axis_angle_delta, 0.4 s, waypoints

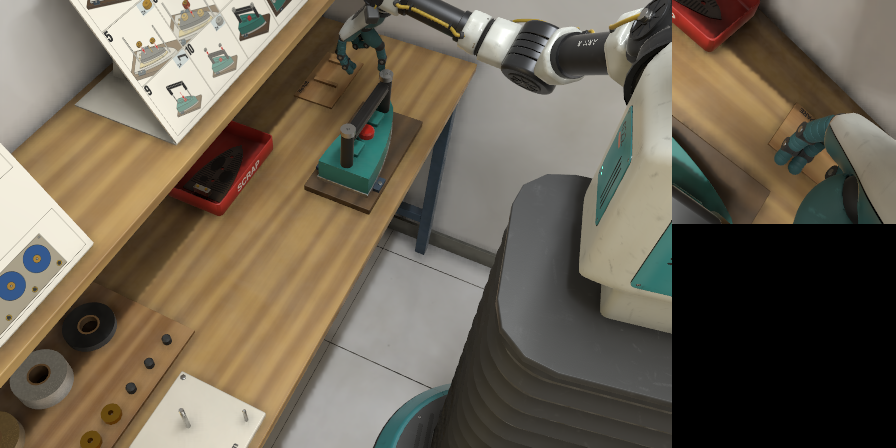R 468 -537 158, -29 3 -96, 95 -9 -29, 52, tips 14 15 124, 24 82 125, 7 82 125, -10 40 66, -22 39 59. Base. Camera 231 534 1035, 16 -59 -79, -96 -28 1

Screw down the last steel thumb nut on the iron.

position: -3.7 2.1 0.3; rotation: -0.29 -0.96 0.01 2.8; gripper: 5.5; thumb: 0.0 -0.3 0.0; index: 0.0 0.0 0.0; ring: 0.0 0.0 0.0; little: 0.0 0.0 0.0
base: 0.0 0.0 0.0
